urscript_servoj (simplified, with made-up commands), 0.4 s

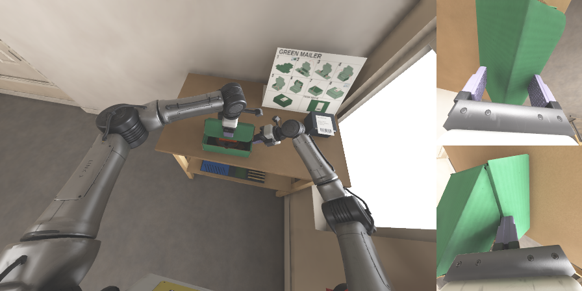R joints 47 25 -49 73 88 -72 25, 598 -94 79, -1 71 -70, 2 -70 -71, 0. L joints 78 18 -83 85 71 -89 -23, 583 35 181, 13 0 -99, -99 -2 -13, 78. Torso joints 382. Base. Head 12 63. Camera 222 12 691, 45 9 -89, 20 -98 0
right: servoj([0.8220, 0.4304, -0.8493, 1.2671, 1.5363, -1.2534, 0.4379])
right: rq_move(255)
left: servoj([1.3612, 0.3119, -1.4509, 1.4757, 1.2479, -1.5530, -0.4042])
left: rq_move(42)
set_torso([0.382])
set_base([0.000, 0.000, 0.0000])
set_head([0.2015, 1.0983])

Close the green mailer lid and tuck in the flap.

right: servoj([0.8178, 0.4296, -0.8548, 1.2692, 1.5246, -1.2461, 0.4434])
right: rq_move(254)
left: servoj([1.2993, 0.3111, -1.4784, 1.4531, 1.1863, -1.4902, -0.4083])
left: rq_move(43)
set_base([0.000, 0.000, 0.0002])
set_head([0.2017, 1.0972])
